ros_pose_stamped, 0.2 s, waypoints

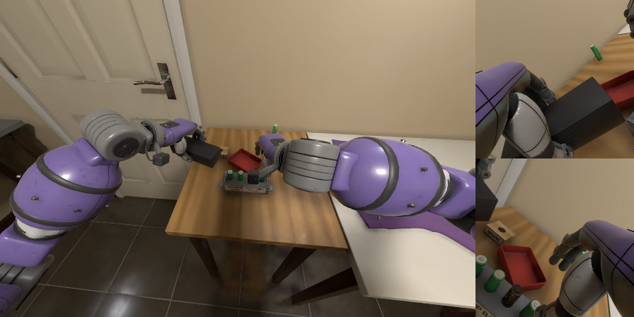R 504 -87 122, 30 3 -95, 95 8 30, 57, tips 15 10 124, 24 82 125, 6 83 125, -10 41 66. L 552 111 138, 29 -16 -94, -83 46 -33, 51, tips 15 -12 124, 21 -78 125, 4 -78 125, -12 -80 121. Camera 187 -3 450, 72 -2 -70, -3 -100 0
right_pose: {position: {x: 0.5035, y: -0.0870, z: 0.1222}, orientation: {x: 0.668, y: 0.729, z: 0.113, w: 0.102}}
right_gripper: {position: 0.0572}
right_thumb: {thumb_x: 0.0151, thumb_y: 0.0104, thumb_z: 0.1244}
right_index: {index_x: 0.0236, index_y: 0.0824, index_z: 0.1254}
right_middle: {middle_x: 0.0059, middle_y: 0.0827, middle_z: 0.1254}
right_ring: {ring_x: -0.0100, ring_y: 0.0405, ring_z: 0.0658}
left_pose: {position: {x: 0.5523, y: 0.1108, z: 0.1379}, orientation: {x: -0.501, y: 0.849, z: -0.143, w: 0.087}}
left_gripper: {position: 0.0508}
left_thumb: {thumb_x: 0.0150, thumb_y: -0.0122, thumb_z: 0.1244}
left_index: {index_x: 0.0209, index_y: -0.0777, index_z: 0.1254}
left_middle: {middle_x: 0.0044, middle_y: -0.0782, middle_z: 0.1251}
left_ring: {ring_x: -0.0121, ring_y: -0.0796, ring_z: 0.1215}

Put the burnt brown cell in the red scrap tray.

right_pose: {position: {x: 0.5052, y: -0.0680, z: 0.1052}, orientation: {x: 0.668, y: 0.729, z: 0.112, w: 0.101}}
right_gripper: {position: 0.0486}
right_thumb: {thumb_x: 0.0151, thumb_y: 0.0154, thumb_z: 0.1244}
right_index: {index_x: 0.0236, index_y: 0.0774, index_z: 0.1254}
right_middle: {middle_x: 0.0059, middle_y: 0.0777, middle_z: 0.1254}
right_ring: {ring_x: -0.0100, ring_y: 0.0406, ring_z: 0.0657}
left_pose: {position: {x: 0.5522, y: 0.1111, z: 0.1378}, orientation: {x: -0.501, y: 0.849, z: -0.143, w: 0.086}}
left_gripper: {position: 0.0363}
left_thumb: {thumb_x: 0.0163, thumb_y: -0.0442, thumb_z: 0.1174}
left_index: {index_x: 0.0202, index_y: -0.0596, index_z: 0.1216}
left_middle: {middle_x: 0.0042, middle_y: -0.0684, middle_z: 0.1223}
left_ring: {ring_x: -0.0124, ring_y: -0.0759, ring_z: 0.1206}
